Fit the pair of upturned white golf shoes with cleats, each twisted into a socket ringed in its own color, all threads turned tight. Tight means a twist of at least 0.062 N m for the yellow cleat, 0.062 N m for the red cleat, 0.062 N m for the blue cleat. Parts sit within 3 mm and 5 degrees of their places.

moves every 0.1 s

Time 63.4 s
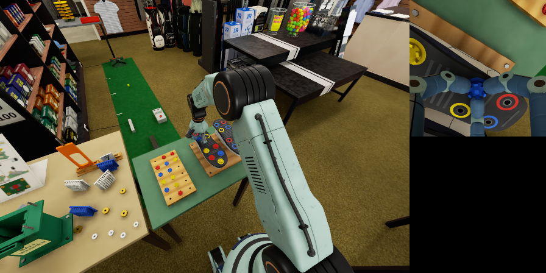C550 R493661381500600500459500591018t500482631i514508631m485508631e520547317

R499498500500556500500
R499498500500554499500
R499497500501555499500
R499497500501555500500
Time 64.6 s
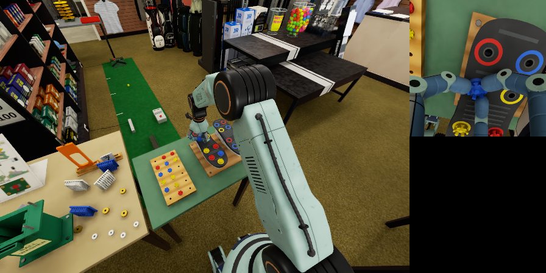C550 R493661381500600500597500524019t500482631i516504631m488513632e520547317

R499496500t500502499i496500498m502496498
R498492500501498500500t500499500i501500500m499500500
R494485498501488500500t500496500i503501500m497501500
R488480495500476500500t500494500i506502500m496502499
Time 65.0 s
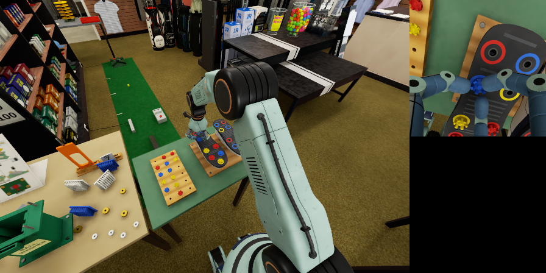C550 R491657380500600501593500536023t500480631i517505632m486514633e520545316

R482481492499464500500t500494501i506505501m494501500
R477485490500454500500i504506501m494499500
R473490488500449500500t500498501
R472494488500449500500i500503500
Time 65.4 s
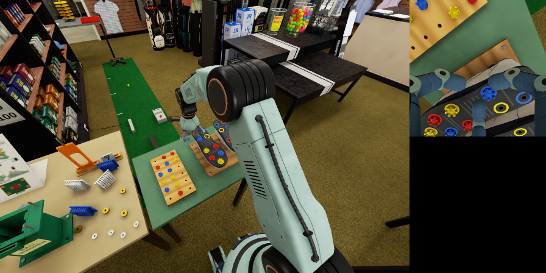C550 R482651376500600500557500582033t500476632i522510632m480514633e516543312

R472498488500448500500i500502500m499499500
R471502487499447501500m499499500
R472508488499448501500
R474512489500448500500
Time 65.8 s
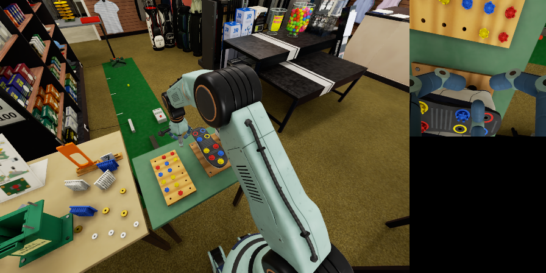C550 R469653370500600500472500596034t500475632i522512632m479513633e510544310

R476517489500448500500
R479521490500448501500
R484525493500448501500
R487528495500447501500
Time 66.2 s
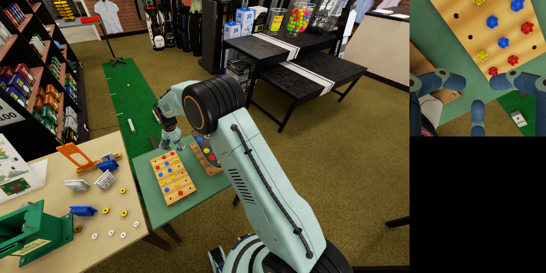C550 R460662367500600500412500548034t500475632i522512632m479512633e504550310

R491530497500448500500
R495531498500449500500
R497531498500451501500
R498530499500454501500
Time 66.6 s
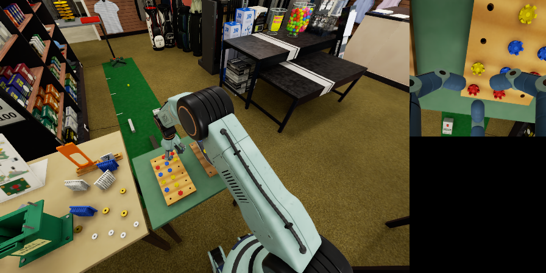C550 R458674366500600500402500483034t500475632i522512632m479512633e500558313

R499522500500464500500
R500514500500474500500
R500507499500486500500
hold
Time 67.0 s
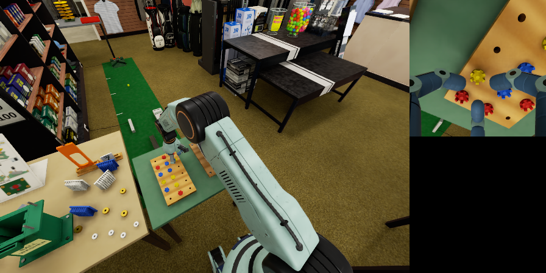C550 R458681366500600500417500445034t500475632i522512632m479512633e499563315

hold
hold
R500508500
R500516500
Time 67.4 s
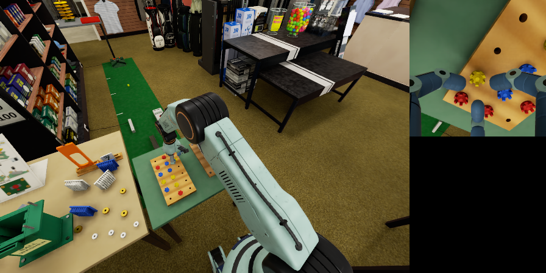C550 R458684366500600500417500445034t500475632i522512632m479512633e498563315

R500517500
R500513500
R500510500
R500506500
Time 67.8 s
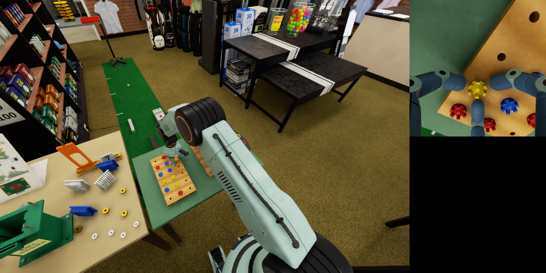C550 R458689366500600500417500445034t500475632i522512632m479512633e497568317

hold
hold
Rt500505500i496498500m504498500
hold
R500501500i496498500
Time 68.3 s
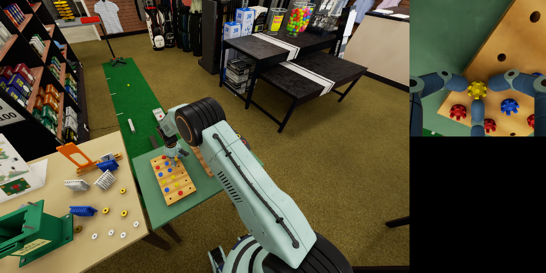C550 R458689366500600500417500445027t500479632i519511632m481511632e497568317

Rt500503501i496498501m504498501
Ri496498501m503498501
Rt500503500i496498500m504498500
Rt500498500i500500499m504497500
